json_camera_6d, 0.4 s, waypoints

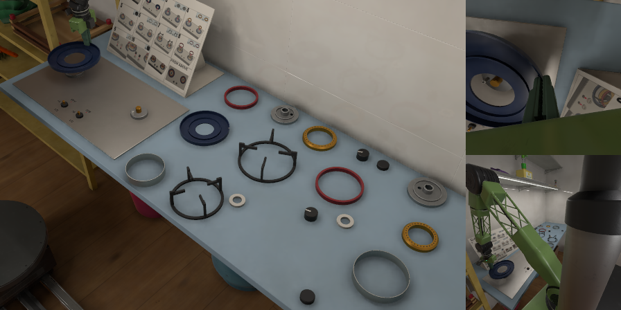R -592 -449 2101, 0 72 69, 37 -64 67, 2. Base. Camera 2077, 0 -72 -70
{"arm": {"position": [-0.592, -0.449, 2.101], "rotation": [-0.929, -0.257, 0.267, 0.371, -0.641, 0.672], "gripper": 0.002}, "base": [0.000, 0.000, 0.000]}

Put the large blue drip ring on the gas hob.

{"arm": {"position": [-0.601, -0.406, 2.127], "rotation": [-0.929, -0.261, 0.263, 0.370, -0.646, 0.667], "gripper": 0.000}, "base": [0.000, 0.000, 0.001]}
